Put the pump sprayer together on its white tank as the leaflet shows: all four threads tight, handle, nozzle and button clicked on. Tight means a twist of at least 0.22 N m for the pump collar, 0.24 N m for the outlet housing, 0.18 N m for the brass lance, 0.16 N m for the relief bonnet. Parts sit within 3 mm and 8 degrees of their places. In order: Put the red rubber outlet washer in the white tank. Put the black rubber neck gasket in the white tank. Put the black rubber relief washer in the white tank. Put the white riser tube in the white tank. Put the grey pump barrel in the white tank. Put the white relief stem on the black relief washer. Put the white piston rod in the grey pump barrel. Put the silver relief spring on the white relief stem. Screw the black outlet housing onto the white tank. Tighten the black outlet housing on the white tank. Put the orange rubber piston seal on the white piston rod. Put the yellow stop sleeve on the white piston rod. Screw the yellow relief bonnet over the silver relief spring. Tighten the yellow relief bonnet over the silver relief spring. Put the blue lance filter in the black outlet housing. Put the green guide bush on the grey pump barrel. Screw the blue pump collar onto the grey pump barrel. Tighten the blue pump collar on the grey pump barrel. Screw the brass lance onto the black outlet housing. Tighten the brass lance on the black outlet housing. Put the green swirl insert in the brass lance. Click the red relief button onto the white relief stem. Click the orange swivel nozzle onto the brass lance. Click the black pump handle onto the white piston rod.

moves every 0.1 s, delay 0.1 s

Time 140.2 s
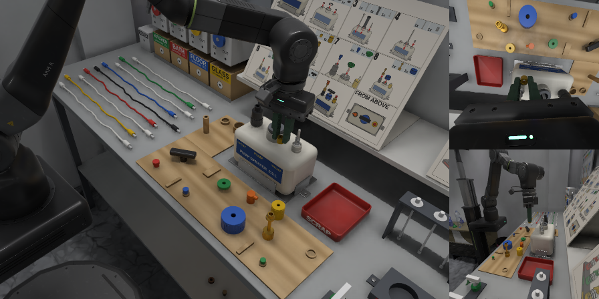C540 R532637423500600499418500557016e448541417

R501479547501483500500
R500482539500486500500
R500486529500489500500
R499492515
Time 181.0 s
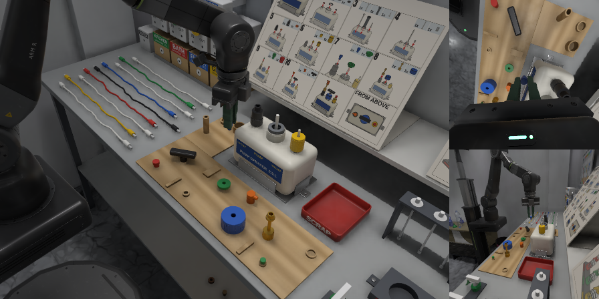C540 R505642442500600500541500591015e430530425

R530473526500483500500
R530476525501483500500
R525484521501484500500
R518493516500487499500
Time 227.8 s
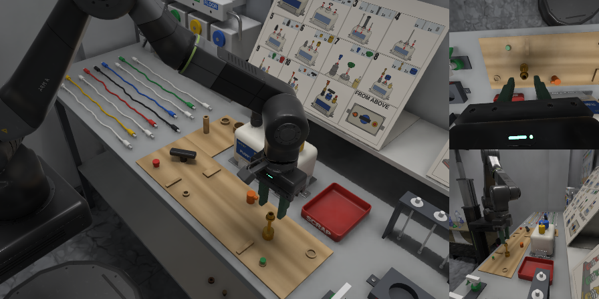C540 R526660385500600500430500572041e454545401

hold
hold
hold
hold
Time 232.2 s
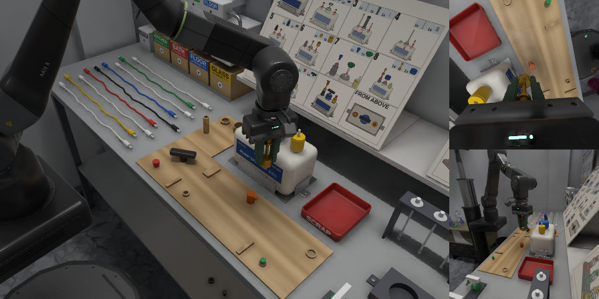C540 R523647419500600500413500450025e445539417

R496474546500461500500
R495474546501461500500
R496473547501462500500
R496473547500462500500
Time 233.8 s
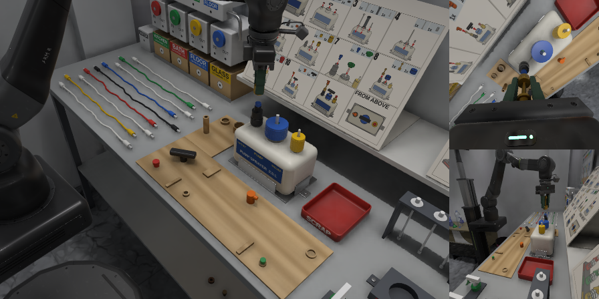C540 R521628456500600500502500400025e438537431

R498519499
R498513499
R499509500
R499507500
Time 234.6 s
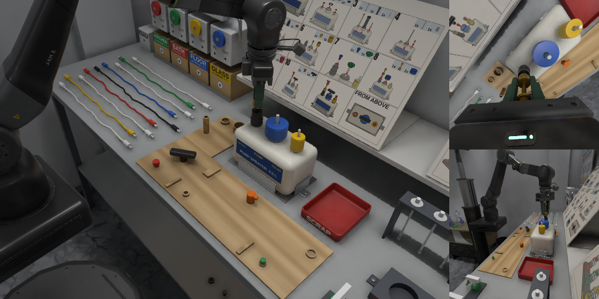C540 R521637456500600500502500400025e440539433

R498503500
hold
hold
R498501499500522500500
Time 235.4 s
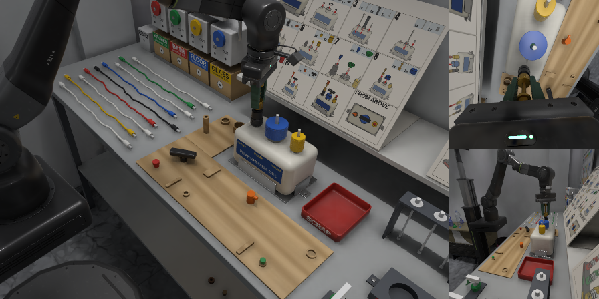C540 R521638456501600501445501417025e440540433

R498501499500555500500
R498501499500555500500
R498501499501555500500
R498501499501555500500
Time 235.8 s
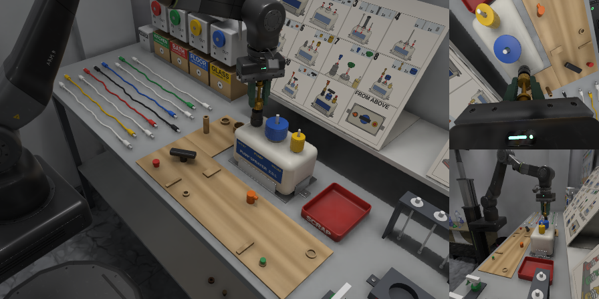C540 R521638456501600500400501491025e440540433

R498501499500555500500
R498501499500555501500
R498501499500555501500
R498501499500555500500
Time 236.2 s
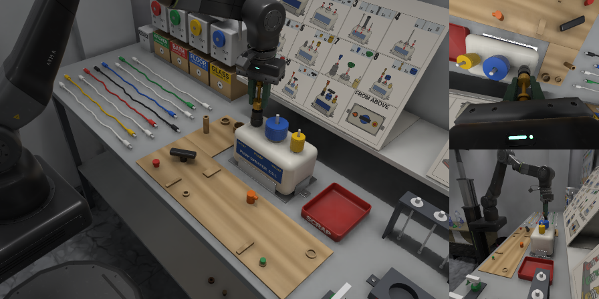C540 R522638456501600500418501558025e440540433

R498501499501555500500
R498501499501555501500
R498501499501555501500
R498501499501555500500
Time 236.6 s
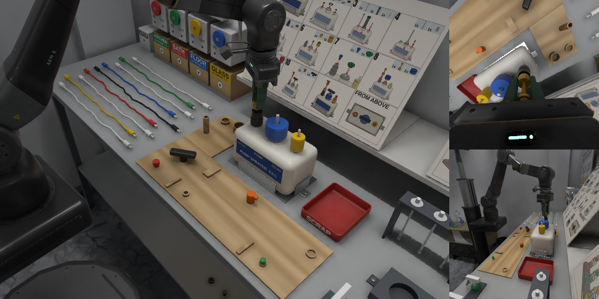C540 R522638456501600500494500600025e440540433

R498501499500555500500
R498501500501555501500
R498501500501555500500
R498501500501555500500
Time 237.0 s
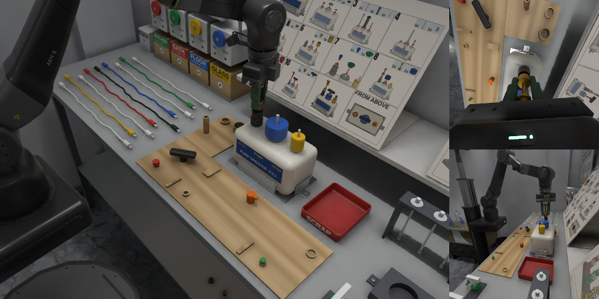C540 R522638456501600500568500574025e441540433

R498501500501555500500
R498501500500555500500
R498501500500555500500
R499501500501555500500
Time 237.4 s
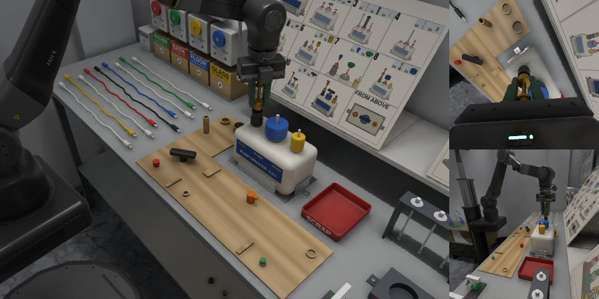C540 R521638456500600500600500503025e441540433

R499501500501555500500
R499501500500555500500
R499501500500551500514
R499501500501533500510
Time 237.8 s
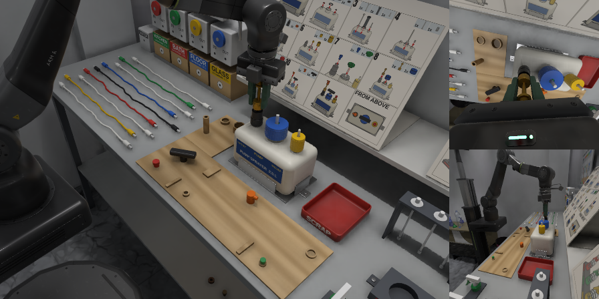C540 R521639456500600500573500432025e441540433

hold
hold
hold
hold
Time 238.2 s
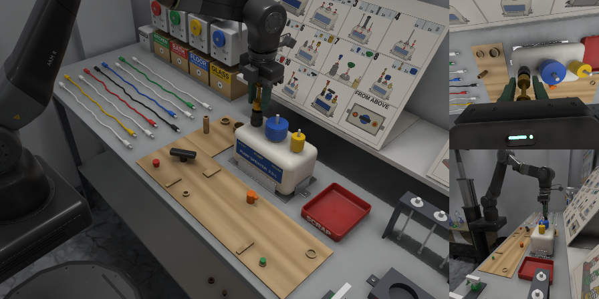C540 R521639456500600501565500424035e441540433

R499499500499497500500
R499499500499479500500
R499499500500460500500
R499499500500450500500
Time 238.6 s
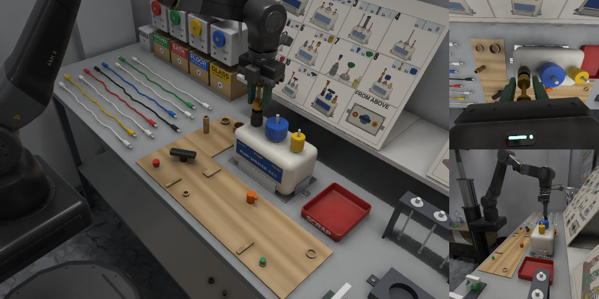C540 R522639456500600500579500439035e441540433

R499499500500448499500
R498499500500448500500
R498499500500448500500
R499499500500448500500
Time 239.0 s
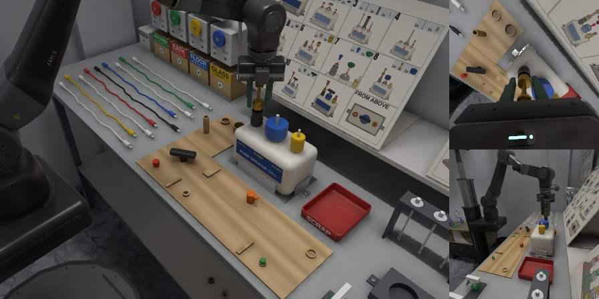C540 R521639456500600500599500511035e441540433

R499499500500448500500
R499499499500448500500
R499499499500449500500
R499499500500449500500
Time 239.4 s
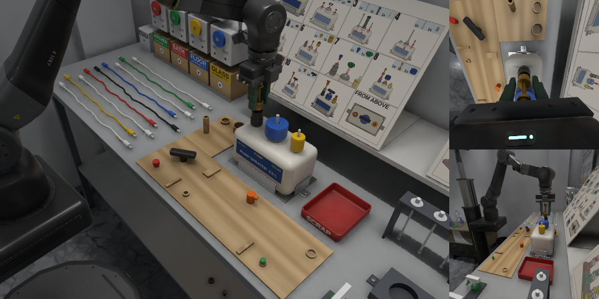C540 R522639456500600500564500577035e441540433

R499499500500448499500
R498499500500448499500
R498499500499448500500
R499499500499448500500
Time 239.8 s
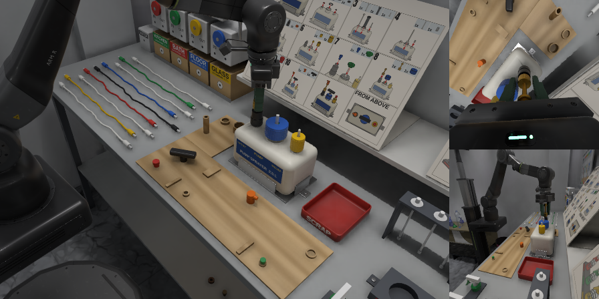C540 R521639456501600500494500600035e440540433

R499500500500448500500
R499499500500448500500
R499499500500448500500
R499499500500448500500
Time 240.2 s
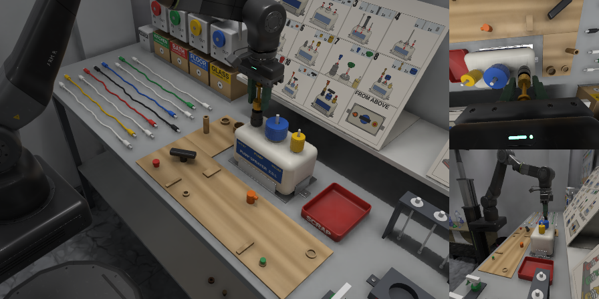C540 R522639456500600500420500560035e441540433

R499499499500448499500
R499499499500448499500
R498499500499449500500
R498499500499449500500
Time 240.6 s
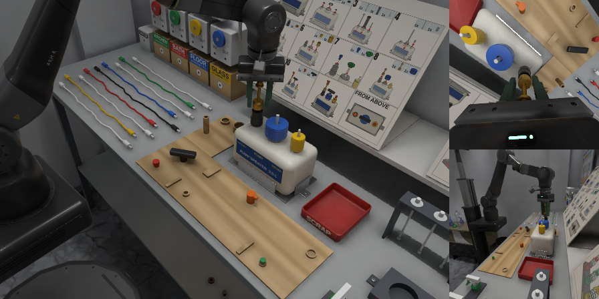C540 R522639456500600500401500488035e441540433

R499499500500451500500
R499499500500469500500
R499499500500489499500
hold
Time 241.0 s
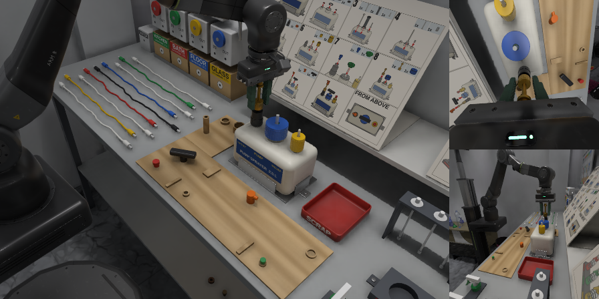C540 R522639456500600500417500445035e441540433

R498499500500500500493
hold
hold
hold
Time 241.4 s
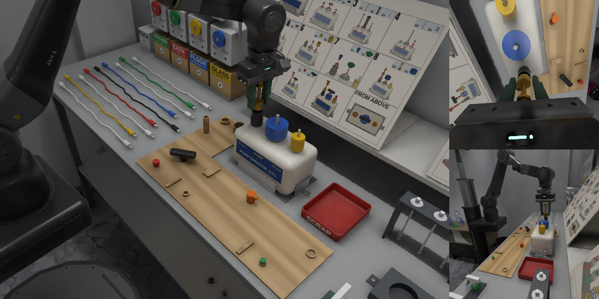C540 R521639456500600500417500445033e441540433

R499499499
R499499499500500500493
hold
hold
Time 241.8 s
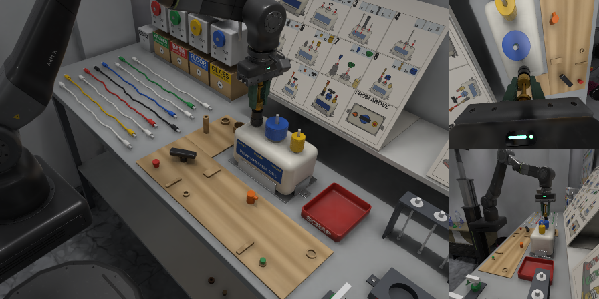C540 R521639456500600500417500445026e441540433

hold
R499499500500500500493
R499499500500500500504
hold
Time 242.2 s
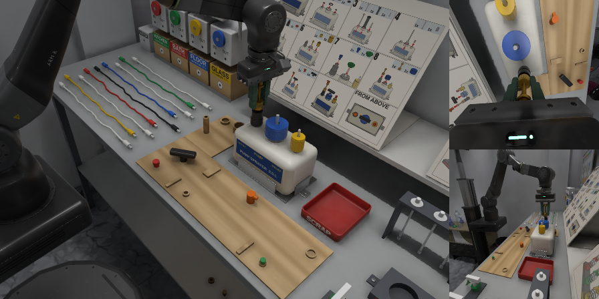C540 R521639456500600500417500445025e441540433

hold
hold
hold
hold
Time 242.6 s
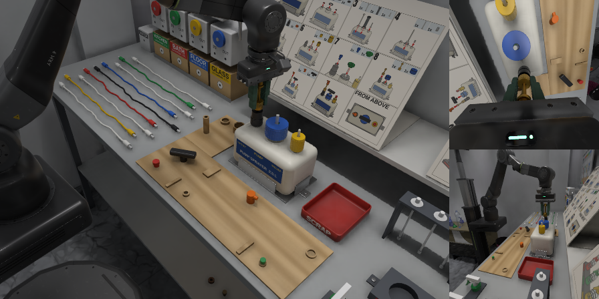C540 R521639456500600500417500445025e441540433

hold
R499499500500521499500
R499499500501543500500
R499499500501552500500
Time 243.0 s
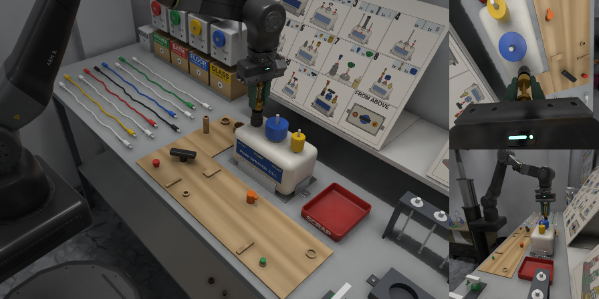C540 R521639456501600500407501463025e441540433

R499499500500552500500
R499499500500551500500
R499499500500551500500
R499499500500552500500
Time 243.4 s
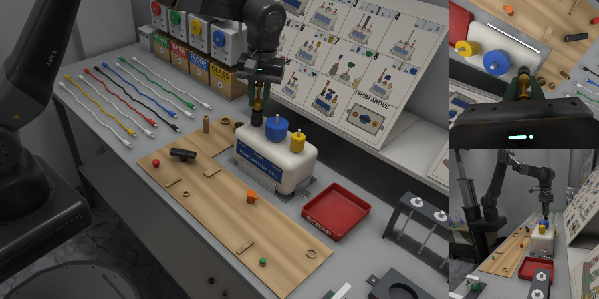C540 R521639456500600500411500546025e441540433

R499499500500552500500
R499499500500552500500
R499499500500552499500
R499499500500552500500
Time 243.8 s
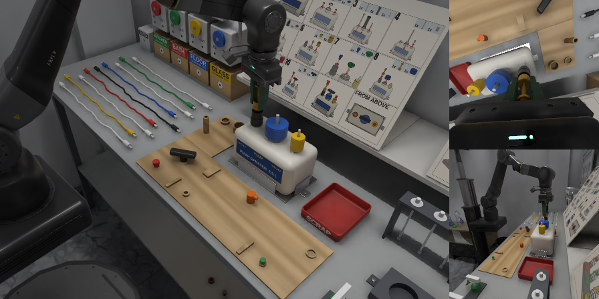C540 R521639456501600500468500595025e441540433

R499499500501552500500
R499499500501552499500
R499499500500552500500
R499499500500552500500
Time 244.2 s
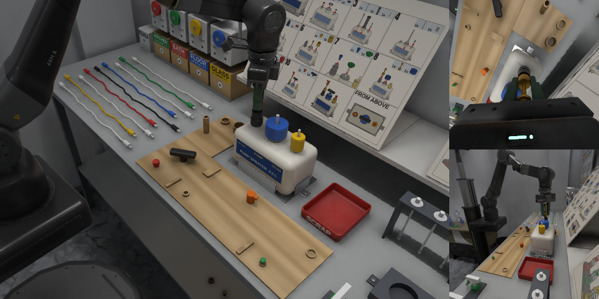C540 R521639456500600500542500591025e441540433

R499499500501552500500
R499499500501552499500
R499499500500552499500
R499499500500552500500
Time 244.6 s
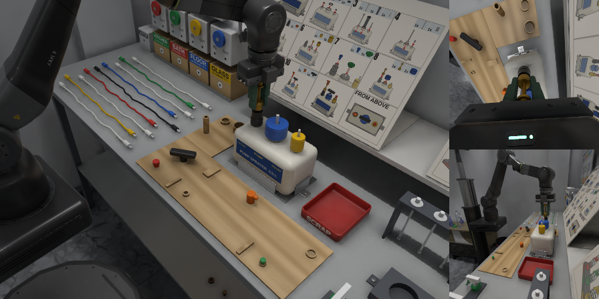C540 R521639456500600500593500536025e441540433

R499499500501552500500
R499499500500552499500
R499499500500552500500
R499499500500552500500
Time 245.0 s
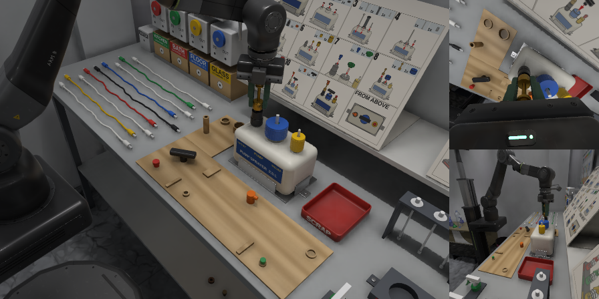C540 R521639456500600500595500470025e441540433

R499499500500548499515
R499499500500531500509
hold
hold
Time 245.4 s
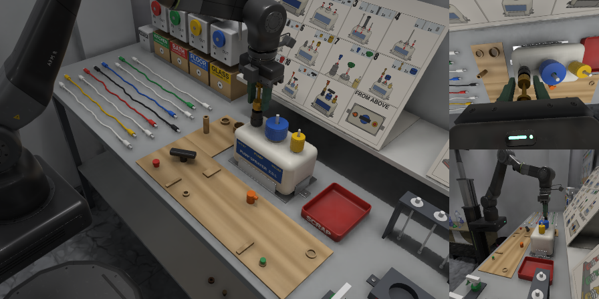C540 R522639456500600500565500424040e441540433

R498499499500500499500
hold
R499499500500496500500
R499500500500478500500
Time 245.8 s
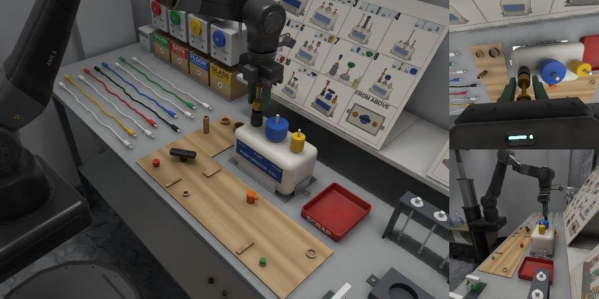C540 R521639456500600500566500425034e441540433

R499500500500460500500
R499499500500450500500
R499499500500448500500
R499499500500448500500
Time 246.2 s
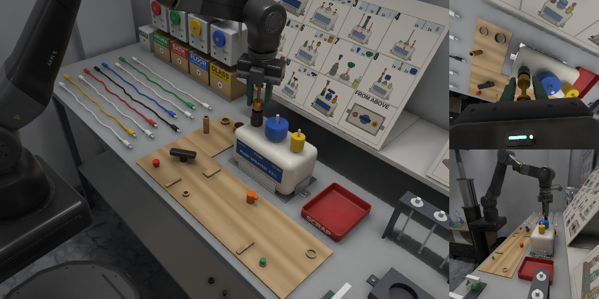C540 R522639456500600500596500473034e441540433

R498499499500448500500
R498499499500448500500
R499499500500448500500
R499499500500448500500
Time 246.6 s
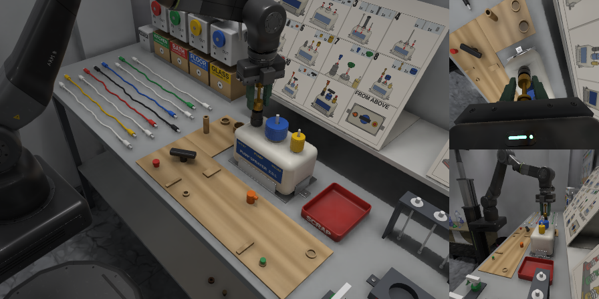C540 R521639456500600500583500555034e441540433

R499499500500448499500
R499499500500449499500
R499499500500452500500
R499499500500469500500
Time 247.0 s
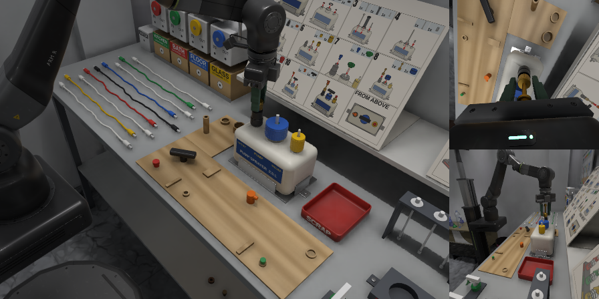C540 R522639456501600500524500597034e441540433

hold
hold
hold
R498499500499479500500
